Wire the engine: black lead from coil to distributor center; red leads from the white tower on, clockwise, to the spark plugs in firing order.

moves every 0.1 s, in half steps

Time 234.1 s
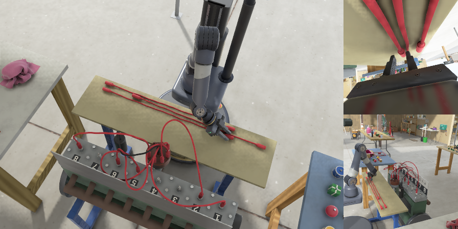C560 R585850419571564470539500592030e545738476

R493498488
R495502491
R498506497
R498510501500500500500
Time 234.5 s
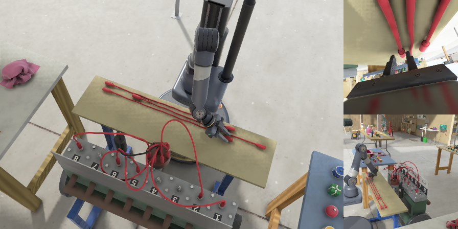C560 R584851417571564470539500592030e545739474

R498512501
hold
hold
hold
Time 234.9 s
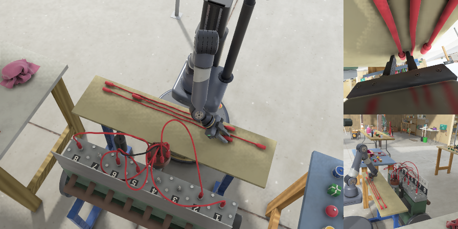C560 R584853417571564470539500592029e545740472

R499500503500500500471
hold
hold
hold
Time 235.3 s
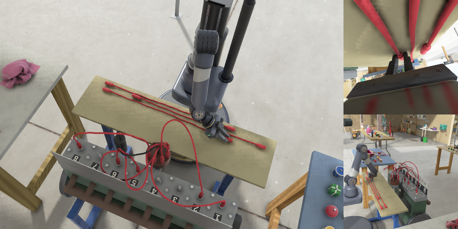C560 R584853417571564470539500592017e545740472

R500498500
hold
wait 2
R498484501
R497466499500498500500
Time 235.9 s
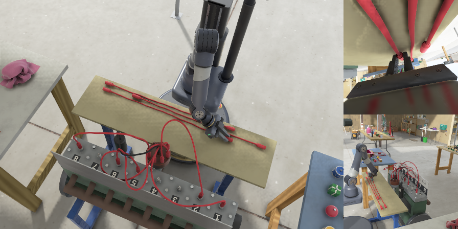C560 R584850417571564470538500592017e545739474

R491452492501492506500
R483446482506484515500
R474450476508480521500
R471460470508478525500
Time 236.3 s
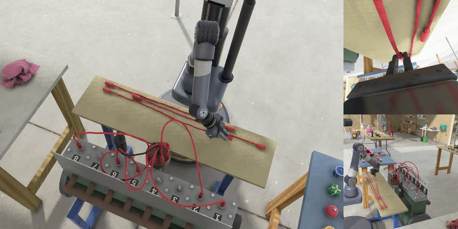C560 R581841413567571480529500596017e545736481

R468464470507476528500
R469466471504474527500
R472466475504474527500
R473464474503474529500
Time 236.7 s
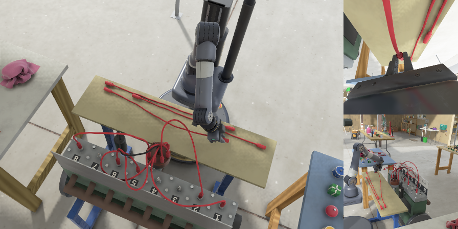C560 R574832406550586496508500600017e546737480

R473464474501474530500
R473466474500476528500
R472468472498476529500
R469470471497474527500
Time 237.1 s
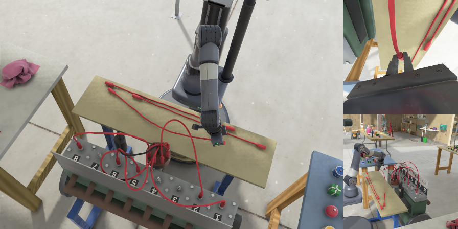C560 R568825400531595503490500599017e547738477

R465478467496474528500
R462484462496474528500
R459490457493474527500
R456494456493476527500
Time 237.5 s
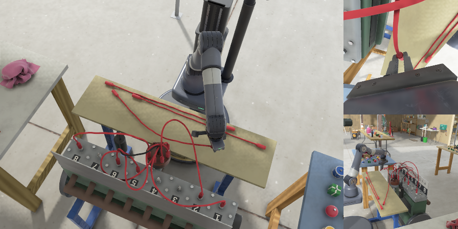C560 R559822391510599503471500596017e549740471

R455496454490476527500
R454496453488474528500
R452498454487474526500
R451500452487474526500
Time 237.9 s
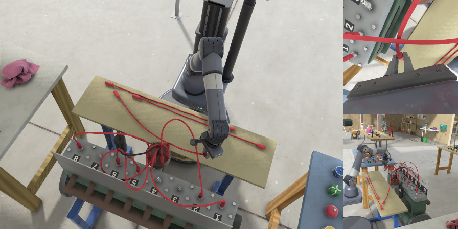C560 R550822381491599495453500588017e550743466

R450500450485474525500
R453500451484476523500
R451500452484476523500
R450500450482474524500
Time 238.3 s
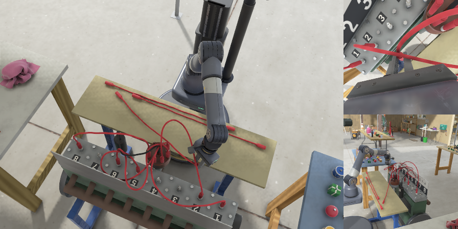C560 R540822371477596483439500580017e549745463

R453500451480474521500
R454502453480476521500
R454504453479476519500
R455506454479476519500
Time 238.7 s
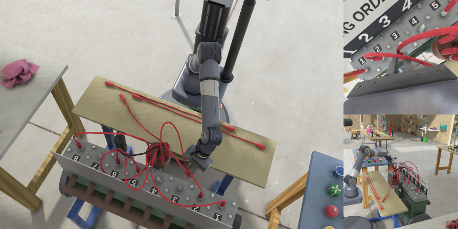C560 R530823360468587464426500567017e548746461

R457510458480476517500
R464512463480478514500
R476508475484484509500
R485504486490490506500
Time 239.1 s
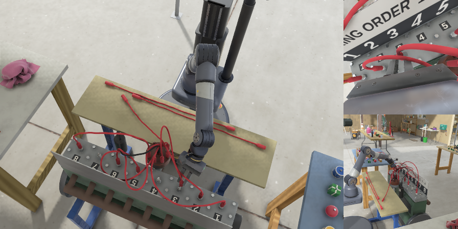C560 R523826351466578447416500554017e545747460

R491502496
hold
hold
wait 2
R498504501
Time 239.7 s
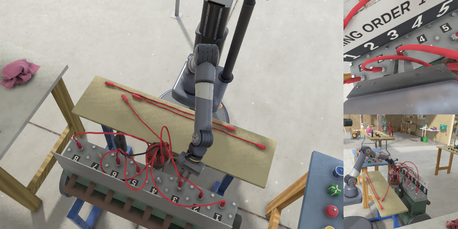C560 R522826351466576445415500553017e545747460

R497512499
R497518502499500503500
R498520504
R499522503500500500500
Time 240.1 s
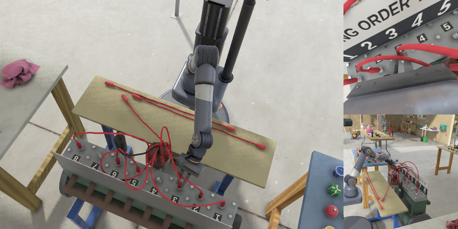C560 R521830350465576445415500553017e545748458

R501522502
R499522503
R499528503
R500532500
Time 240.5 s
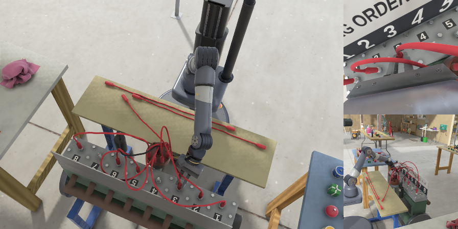C560 R521833351465575444415500553017e545748457

R500538500
R500538500
R498534501
R498524501
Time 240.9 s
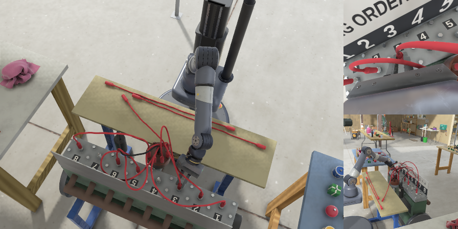C560 R522833351464574443415500553017e545749457

R498512501
R498506501
R498502501
hold
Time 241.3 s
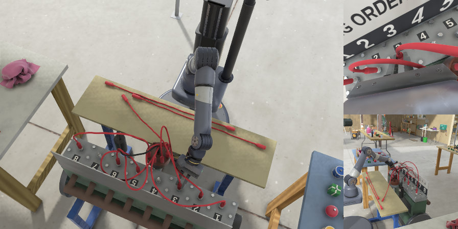C560 R522833351465575444415500553017e545749457

hold
hold
R500506500500500500500
R500514500
R501524502
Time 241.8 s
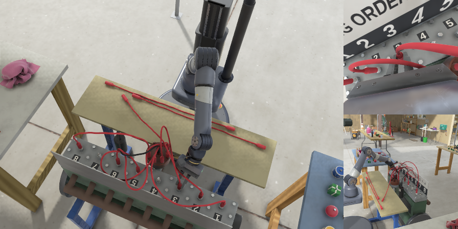C560 R522833351465575444415500553017e545749457

R500536500
R500544500
R500546500
hold
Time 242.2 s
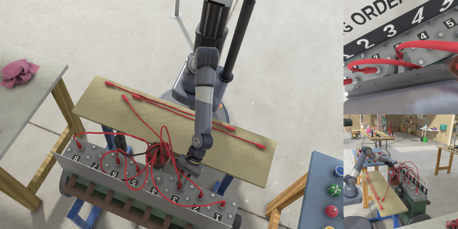C560 R522834351464573442415500553017e545749457

hold
R498524501
R498510501
R498504501
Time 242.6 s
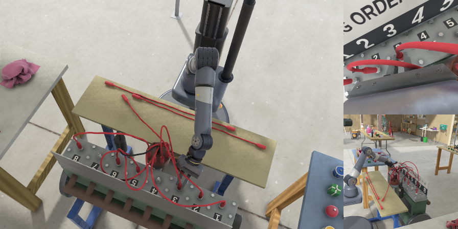C560 R522834351464574443415500553017e545749457

R498500501
hold
hold
R500498500500500500510
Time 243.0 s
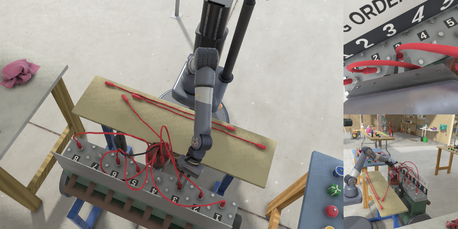C560 R522834350465575444415500553017e545749457

hold
hold
hold
R501494506
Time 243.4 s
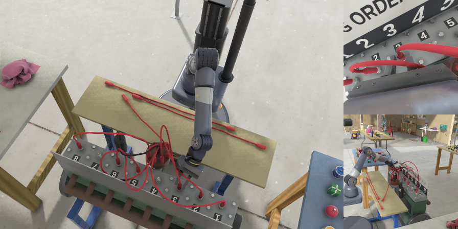C560 R522834350465575444415500553026e545749457

R505484513
R514472524502502499500
R522460534504504495500
R526456536509510492500
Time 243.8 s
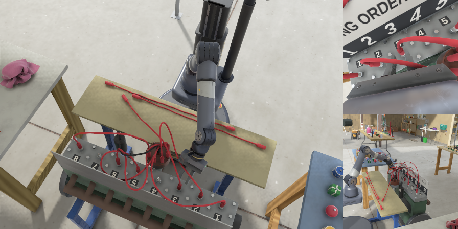C560 R525829355465577446416500554026e546746462

R525466532516518488500
R527476526520522483500
R528484525522524482500
R534488534521524481500
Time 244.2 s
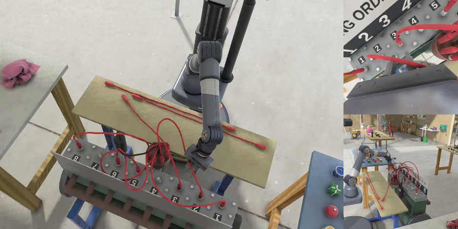C560 R532823361468588465427500568026e548745462

R540492544520524479500
R544494551520526479500
R546496552517526478500
R546498552516526477500
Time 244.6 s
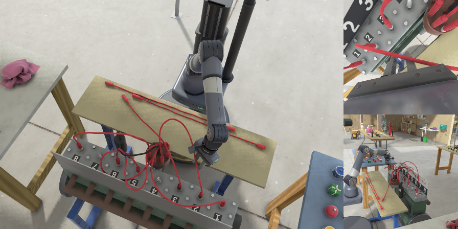C560 R542822372478596483441500581027e549745463

R546496554516526477500
R545498553516524477500
R545498557515524475500
R528498567513514474529
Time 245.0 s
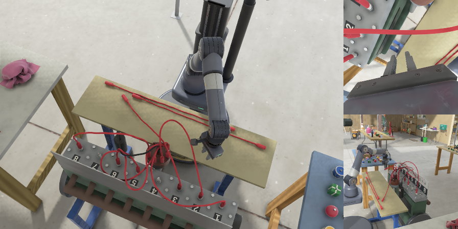C560 R552822384494600497456500590027e550743466

R498494584511496475500
R468492588512482477500
R449494579512472481500
R436496565512468484500
